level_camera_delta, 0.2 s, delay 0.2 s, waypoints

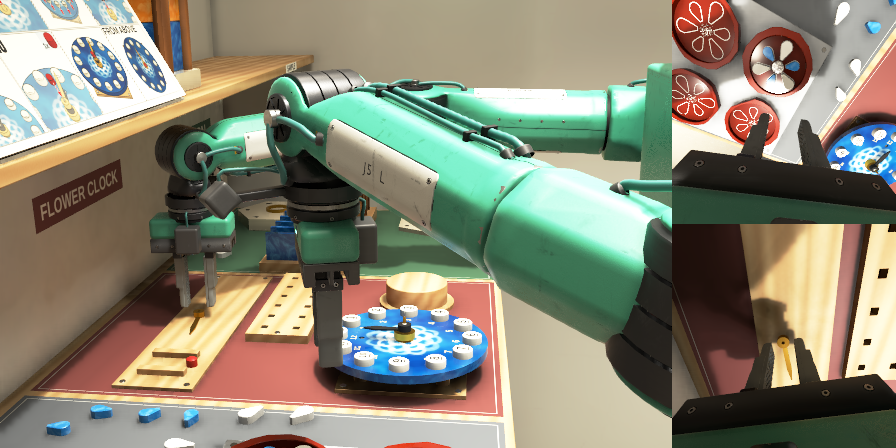R -207 401 1084, 0 100 0, 100 0 -4, 26. L -15 299 681, 0 100 0, -11 0 99, 36. Base. Camera 435, -1 26 96, 100 3 0

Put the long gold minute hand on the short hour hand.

R499503500500500500500 L500500500499501500500 B500500500
